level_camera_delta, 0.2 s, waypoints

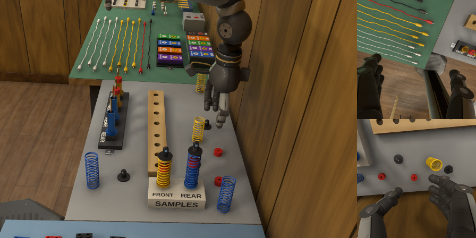R 142 499 790, -1 100 5, -6 -5 100, 50, tips 0 -37 145, 23 32 147, 0 31 146, -23 32 147. L -217 372 1264, 0 100 0, 27 0 -96, 126, tips 0 76 145, 23 -74 147, 0 -74 147, -23 -74 147. Base. Camera 1451, 5 55 83, 100 -8 0

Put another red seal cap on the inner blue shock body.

R510550500500527499498t500502500i500499500m500499500r500498500 L500501501 B500500500
